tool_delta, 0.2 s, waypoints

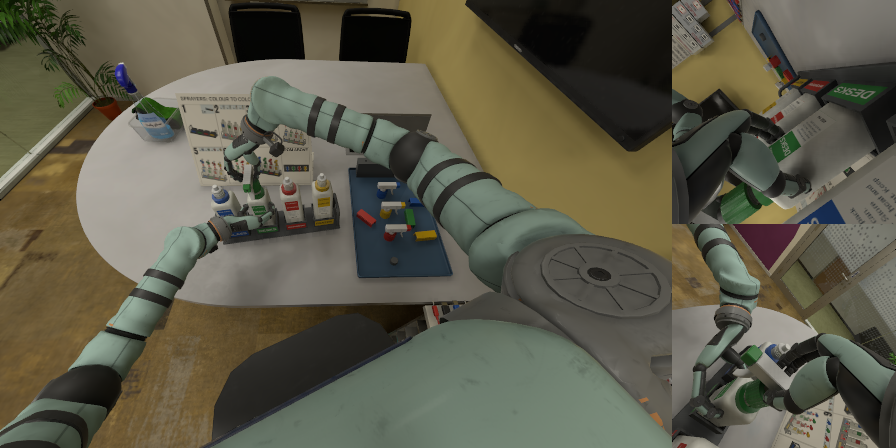R -205 410 403, 1 100 1, -99 1 -13, 24, tips 12 21 105, 20 58 105, 5 58 105. L -203 523 395, 13 24 96, -99 0 13, 50, tips 13 -8 105, 17 -71 105, 3 -70 105. Base. Head -24 53. Camera 650, 3 84 54, 100 -3 0

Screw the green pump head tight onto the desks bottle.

R500501501500500500522t501488499i500510501m500509501 L501500500499501500485t504462490i500524495m501513497 B500500500
